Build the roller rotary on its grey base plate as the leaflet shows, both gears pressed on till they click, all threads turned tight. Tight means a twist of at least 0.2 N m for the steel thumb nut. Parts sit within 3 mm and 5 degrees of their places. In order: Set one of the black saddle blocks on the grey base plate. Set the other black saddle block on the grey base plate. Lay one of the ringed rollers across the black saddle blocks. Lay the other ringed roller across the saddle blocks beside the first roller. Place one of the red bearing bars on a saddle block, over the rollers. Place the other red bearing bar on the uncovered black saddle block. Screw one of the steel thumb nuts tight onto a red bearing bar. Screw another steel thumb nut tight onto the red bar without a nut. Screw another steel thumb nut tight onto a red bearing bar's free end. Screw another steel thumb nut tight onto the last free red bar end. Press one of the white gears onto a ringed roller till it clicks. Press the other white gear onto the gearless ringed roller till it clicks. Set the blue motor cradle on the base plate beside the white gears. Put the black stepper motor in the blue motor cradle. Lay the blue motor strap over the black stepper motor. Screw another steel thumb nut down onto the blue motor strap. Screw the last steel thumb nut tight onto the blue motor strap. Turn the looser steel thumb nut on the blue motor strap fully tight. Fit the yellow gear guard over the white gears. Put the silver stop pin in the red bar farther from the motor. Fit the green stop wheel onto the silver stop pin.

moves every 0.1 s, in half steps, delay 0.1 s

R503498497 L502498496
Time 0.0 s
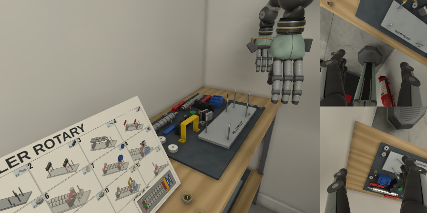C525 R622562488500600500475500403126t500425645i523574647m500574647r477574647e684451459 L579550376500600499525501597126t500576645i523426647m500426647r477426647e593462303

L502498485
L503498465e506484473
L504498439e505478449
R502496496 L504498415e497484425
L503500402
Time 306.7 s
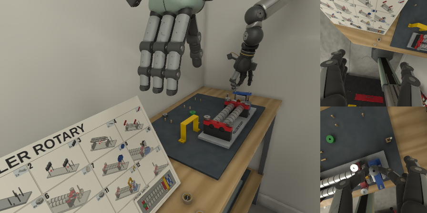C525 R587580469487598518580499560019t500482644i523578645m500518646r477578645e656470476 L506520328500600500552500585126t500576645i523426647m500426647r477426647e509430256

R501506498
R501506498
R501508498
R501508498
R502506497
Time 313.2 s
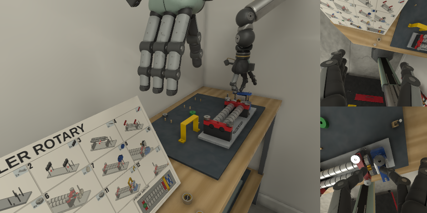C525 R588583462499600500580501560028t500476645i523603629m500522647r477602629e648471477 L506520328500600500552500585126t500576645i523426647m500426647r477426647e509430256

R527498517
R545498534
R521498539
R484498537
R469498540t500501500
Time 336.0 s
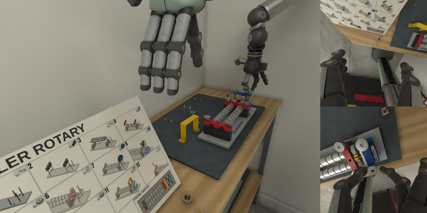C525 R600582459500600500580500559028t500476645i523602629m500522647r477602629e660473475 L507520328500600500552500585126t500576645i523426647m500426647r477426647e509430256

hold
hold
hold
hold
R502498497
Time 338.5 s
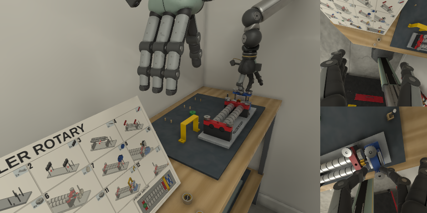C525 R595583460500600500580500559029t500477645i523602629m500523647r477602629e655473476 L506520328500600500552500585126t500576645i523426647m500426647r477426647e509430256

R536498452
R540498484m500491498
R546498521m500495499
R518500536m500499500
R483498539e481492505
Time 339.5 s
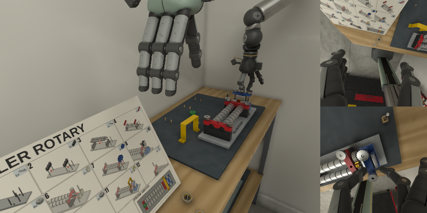C525 R596583464500600499580501560029t500476645i523602629m500522647r477602629e659472476 L506520328500600500552500585126t500576645i523426647m500426647r477426647e509430256

R517496457
R531496456t500500499
R536498452
R541498483m500491498
R545498523
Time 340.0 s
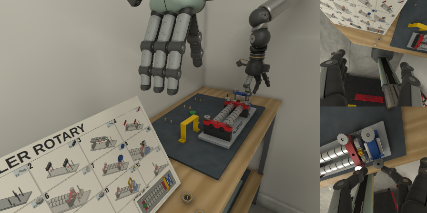C525 R601583453500600499580501560030t500477644i523602629m500524647r477602629e659473476 L507520328500600500552500585126t500576645i523426647m500426647r477426647e509430256

R517500538t500500501m500498500
R483500539m500501500
R470498542m500501500
R468498546t500504499
R463500515t500507498e456494511
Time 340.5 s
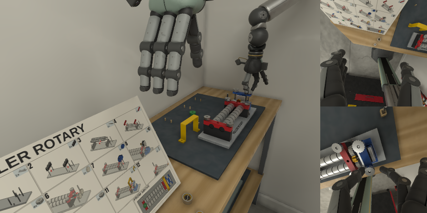C525 R599583464500600499580501560032t500473646i523602629m500522646r477602629e661472475 L506521328500600500552499585126t500576645i523426647m500426647r477426647e509430256

R457500478
R470496472t500501499
R489496484
Rt500499500
hold
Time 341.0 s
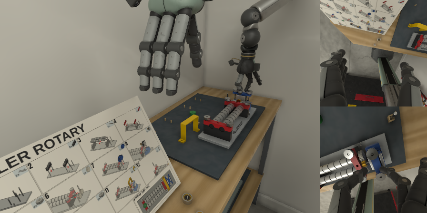C525 R593583461500600499580501560028t500477644i523602629m500522646r477602629e654472476 L507520328500600500552500585126t500576645i523426647m500426647r477426647e509430256

hold
hold
R502500501
R502500501
R500498500
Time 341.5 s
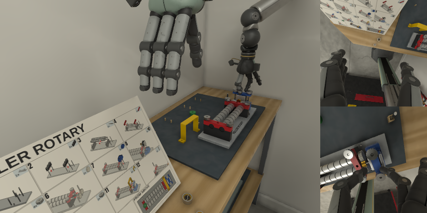C525 R593583462500600499580501559028t500476644i523602629m500522646r477602629e654472476 L507520328500600500552500585126t500576645i523426647m500426647r477426647e509430256

R501498498
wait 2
R517498484
R531498468
R535498458
R536500452
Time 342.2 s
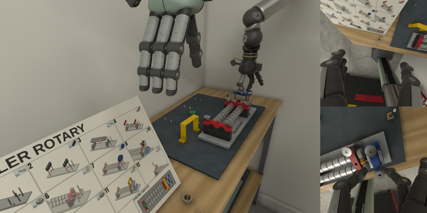C525 R595583460499600500580501560032t500476644i523602629m500526647r477602629e656472476 L506520328500600500552500585126t500576645i523426647m500426647r477426647e509430256

R541498483m500491499
R544498520
R518498536m500498500
R483498539
R469498544t500501500m500501500
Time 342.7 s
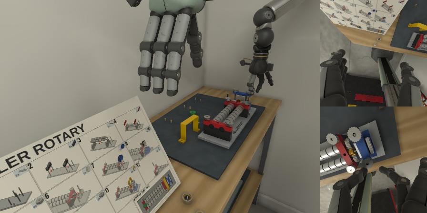C525 R605583458500600499580501560028t500475645i523602629m500521647r477602629e665472474 L507520328500600500552499585126t500576645i523426647m500426647r477426647e509430256

R468500546
R463500515t500508499
R458498477e444498511
R484498457t500502500
R517496457
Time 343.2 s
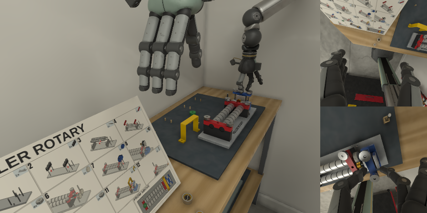C525 R595583463500600499580501559028t500476645i523602629m500522647r477602629e656472476 L506520329500600500552500585126t500576645i523426647m500426647r477426647e509430256

R532498454t500499500
R536500452
R541498483m500491498
R545498523
R519498537m500498500
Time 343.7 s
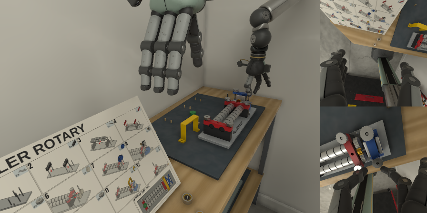C525 R603583455500600500580501560028t500476645i523602629m500522647r477602629e665472474 L507520328500600500552500585126t500576645i523426647m500426647r477426647e509430256

R483500539m500501500
R467498543m500501500
R469500547t500505499
R464500513t500507498
R458498477t500505499e440498510
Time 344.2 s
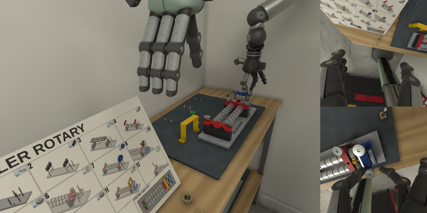C525 R599583464500600499580501560031t500473646i523602629m500522646r477602629e661472475 L506521328500600500552499585126t500576645i523426647m500426647r477426647e509430256

R484498457t500502500
R517496457
R531498456t500499500
R536498452
R542498485m500491499
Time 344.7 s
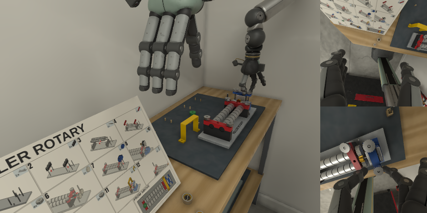C525 R599583456500600500580500560034t500477645i523602629m500529648r477602629e659473476 L507520328500600500552500585126t500576645i523426647m500426647r477426647e509430256

R545498523
R517500538m500498500
R483498539
R469498544t500501500m500501500
R471498548
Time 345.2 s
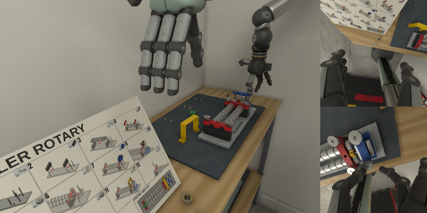C525 R602583460499600499580501560033t500471646i523602629m500521647r477602629e663472475 L507520328500600500552500585126t500576645i523426647m500426647r477426647e509430256

R483500516t500508499
R489500479
R502496466t500502500
R510494471
R510494483t500499500
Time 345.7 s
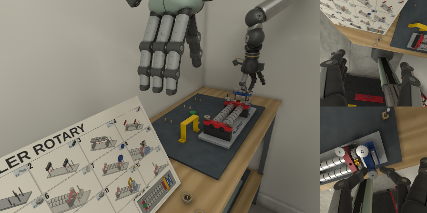C525 R599583462500600499580501560027t500477645i523602629m500522647r477602629e660472475 L507520328500600500552500585126t500576645i523426647m500426647r477426647e509430256

R504498493
hold
hold
R489500507
R480500509501500498500
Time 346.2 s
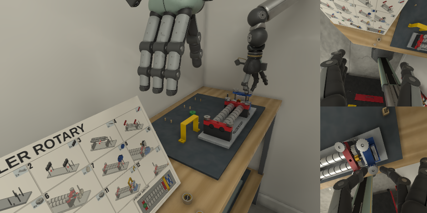C525 R600583460500600499580501559028t500476645i523602629m500522647r477602629e661473475 L506520328500600500552500585126t500576645i523426647m500426647r477426647e509430256

R486500492e473496507
R499500471e484496504
R512498458
R525498455m500496499
R540498484m500491498
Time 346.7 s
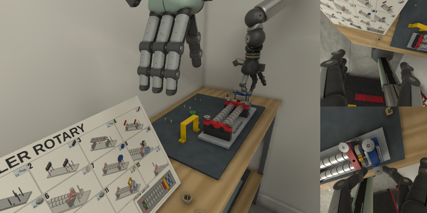C525 R599583456501600500580499560035t500476645i523602629m500529648r477602629e658473476 L506520328500600500552500585126t500576645i523426647m500426647r477426647e509430256

R548498522
R520498536m500498500
R484498537m500501500
R467498543
R468498549t500505499m500501500
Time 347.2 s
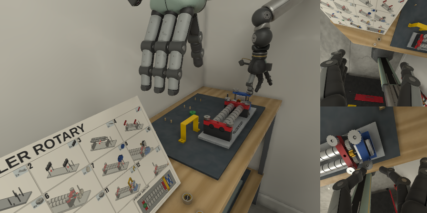C525 R602583460500600499580500560033t500471646i523602629m500521646r477602629e662472475 L507520328500600500552500585126t500576645i523426647m500426647r477426647e509430256

R481500519t500508498
R490500482t500505499
R504496467t500501500
R511494470
R511494481
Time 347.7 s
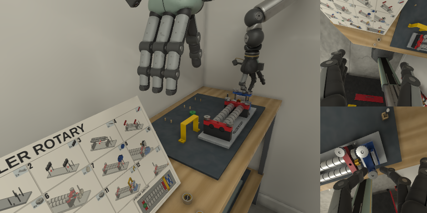C525 R599583462501600500580500560027t500477645i523602629m500522646r477602629e659472475 L507520328500600500552500585126t500576645i523426647m500426647r477426647e509430256

R504498493
hold
hold
Rt500502500m500499500
Rt500505500m500496500
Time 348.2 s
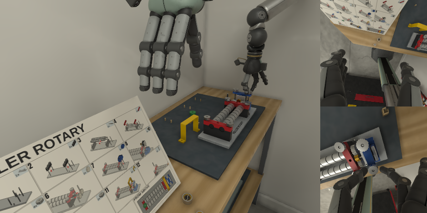C525 R600583460501600500580500559028t500476645i523602629m500522646r477602629e660473475 L506520328500600500552500585126t500576645i523426647m500426647r477426647e509430256

Rt500505500
Rt500502500m500496500
Rt500500499m500496500
Rm500496500
Rt500509497m500490496r500499501
Rt500525490i500496504m500468483r500495504
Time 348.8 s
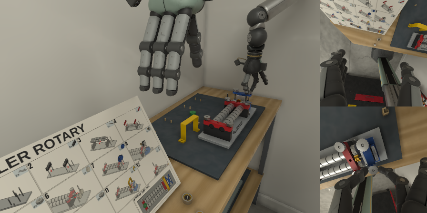C525 R600583460501600500580500559022t500478645i523602629m500517647r477602629e660473475 L507520328500600500552500585126t500576645i523426647m500426647r477426647e509430256

Rt500538479i500494505m500453465r500494505
Rt500540474i500494505m500450458r500494505
R503500499500502500500t500538475i500494505m500450459r500494505
R502504497500514500500t500531479i500494505m500453461r500494505
R502504497500528500500t500532479i500493505r500493505
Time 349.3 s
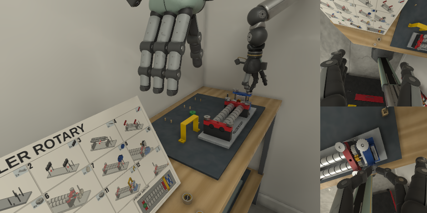C525 R600582460500600500581500559007t500488642i523596635m500512644r477596635e660472475 L507520328500600500552500585126t500576645i523426647m500426647r477426647e509430256

R502504497500536500500m500453460r500493504
R502504497500538500500e490500501
R502504497500538500500i500496502r500495503
R500504496500538500500i500495503r500493504
R500504496500538500500
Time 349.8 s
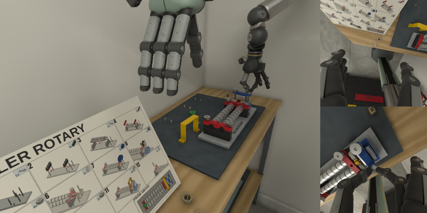C525 R600582460500600500594500533007t500488642i523588640m500512644r477587641e660472475 L507520328500600500552500585126t500576645i523426647m500426647r477426647e509430256

R499504497498538499500i500495503r500496502
R499504497500538500500
R500504496500538500500i500498501r500498501
R499504497500538500500
R499504497500538500500
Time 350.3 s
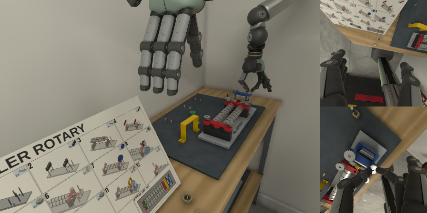C525 R600582460501600500600499499007t500488642i523582644m500512644r477581644e661473475 L507520328500600500552500585126t500576645i523426647m500426647r477426647e509430256

R499504497500540500500i500499500
R499504497500538500500
R499504497500538500500e492498502
R499504497500538500500i500497501r500499500
R498504496500538500500
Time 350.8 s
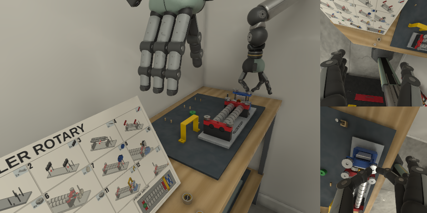C525 R600582459501600500594499466007t500488642i523581644m500512644r477580645e661473475 L507520328500600500552500585126t500576645i523426647m500426647r477426647e509430256

R498504496500536500500
R498504496500528500500
R498504496500520500500
R497504498500516500500
R497504498499514502500
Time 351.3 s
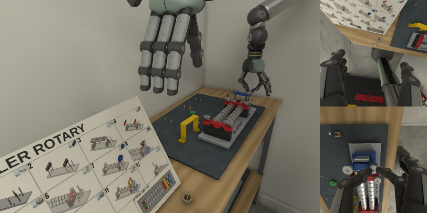C525 R600582459501600500581499442007t500488642i523578645m500512644r477579645e660473475 L507520328500600500552500585126t500576645i523426647m500426647r477426647e509430256

R497504498499514502500
R497504498500514500500
R501498498500498500500
hold
hold
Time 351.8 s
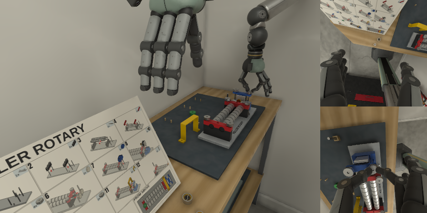C525 R600582459501600499577499436007t500488642i523578645m500512644r477579645e661473475 L507520328500600500552500585126t500576645i523426647m500426647r477426647e509430256

hold
hold
R498500499500516500500
R498500499500530500500
R499500497500536500500
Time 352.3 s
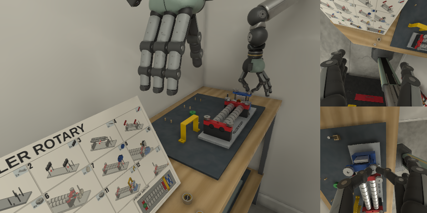C525 R600582459501600499575499434007t500488642i523578645m500512644r477579645e661473475 L507520328500600500552500585126t500576645i523426647m500426647r477426647e509430256

R498500499500538500500
R498500499500538500500
R498500499502536501500
R500500500502522501500
hold
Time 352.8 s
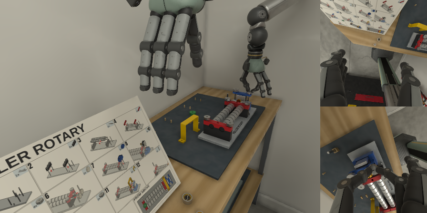C525 R600582459501600499549499413007t500488642i523578645m500512644r477579645e661474475 L507520328500600500552500585126t500576645i523426647m500426647r477426647e509430256

R500500500500504500500
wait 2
Rt500531479m500453461r500499500
Rt500523487i500506497m500463475r500506497
Rt500503498i500516491m500488494r500514492
Rt500489503i500517490m500509502r500522486
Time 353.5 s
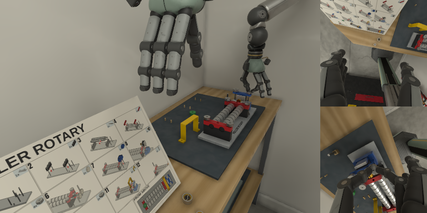C525 R600582459501600499548499412007t500488642i523581643m500512644r477581644e661474475 L507520328500600500552500585126t500576645i523426647m500426647r477426647e509430256

Rt500486503i500513491m500513502
Rt500483504i500512491m500515503r500512491
Rt500484503m500509502
Rt500493501m500502501
R501494498t500500499m500499500
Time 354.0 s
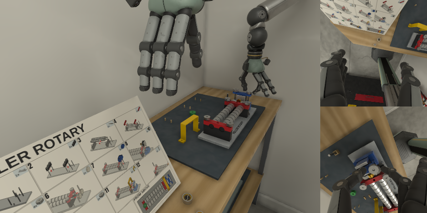C525 R600582459501600499547499412037t500471645i523603629m500525647r477602630e661474475 L506520328500600500552500585126t500576645i523426647m500426647r477426647e509430256

R502482497
R499470497500502500500t500503500
R491460506500516500500t500502500
R476458516500530500500
R463472527500546500500
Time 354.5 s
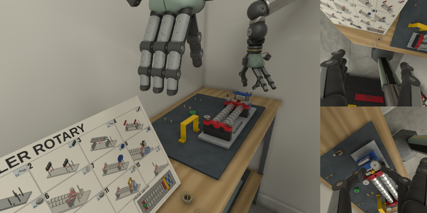C525 R598575461500600499539499408033t500474645i523603629m500525647r477602629e662472475 L507520328500600500552500585126t500576645i523426647m500426647r477426647e509430256

R456490530500558500500e462492509
R459504529500558500500
R463514527502552501500
R478522517502538501500
R489522507502524501500
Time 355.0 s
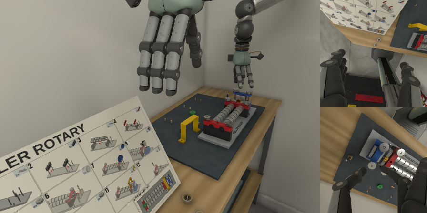C525 R588576468500600499492499400033t500474645i523603629m500524647r477602629e654472476 L506520328500600500552500585126t500576645i523426647m500426647r477426647e509430256

R497514501500512500500
hold
hold
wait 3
R502496497
hold
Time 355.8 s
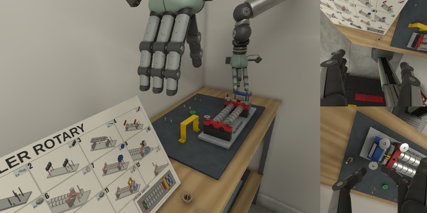C525 R587578469500600499484499401033t500474645i523603629m500524647r477602629e651473477 L507520328500600500552500585126t500576645i523426647m500426647r477426647e509430256

hold
hold
R501508498t500501500m500498499
R502518497500498500500t500506498i500498501m500489497r500498502
R504520498t500501500i500499500m500498500r500501500
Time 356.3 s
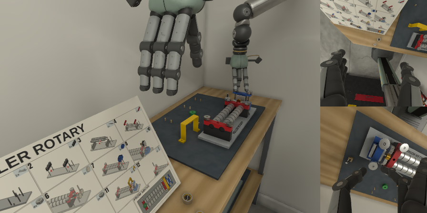C525 R587579469500600499485499401031t500475645i523603629m500523646r477602629e651473477 L507520328500600500552500585126t500576645i523426647m500426647r477426647e509430256

R503518499t500505499i500499500m500493498r500499501
Rt500499501i500502499m500504501r500501499
R501502498m500503501
hold
hold
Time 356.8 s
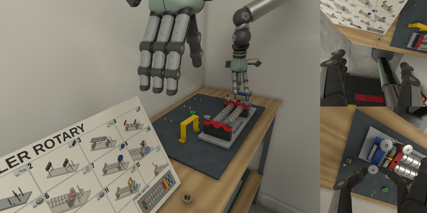C525 R587583469500600499485499401027t500477645i523603629m500521646r477601631e650475477 L507520328500600500552500585126t500576645i523426647m500426647r477426647e509430256

hold
Rt500503500m500497500
Rt500505500m500495500
Rt500505500
Rt500501500m500495500
Rt500501500m500499500
Rt500516493i500498502m500476489r500500499
Rt500531484i500495504m500457472r500497502
Rt500540474i500494505m500448456r500494504
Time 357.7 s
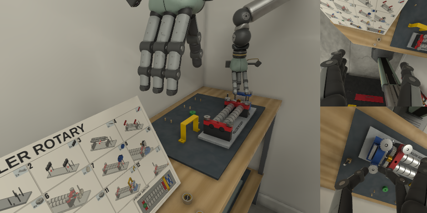C525 R587583469500600499485499401018t500480645i523602630m500516646r477599632e650475477 L507520328500600500552500585126t500576645i523426647m500426647r477426647e509430256

R501498498500508500500t500539475i500494505m500449457r500494504
R504504500500522500500t500532479i500494505m500454461r500496503
R504504500500532500500i500494505m500453460r500499501
R504504500500536500500i500493505
R504504500500538500500r500501499
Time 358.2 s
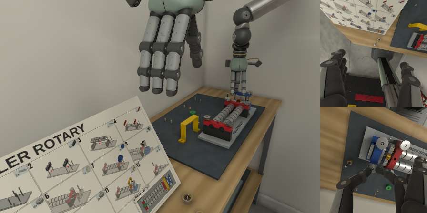C525 R586582469499600499472499404007t500487642i523594636m500511644r477589640e651475477 L506520328500600500552500585126t500576645i523426647m500426647r477426647e509430256

R504504500500538500500
R504504500498538499500i500497502r500499500
R504504500498538499500i500497502r500497502
R503504499501538498500r500495503e492496502
R504504498501538498500
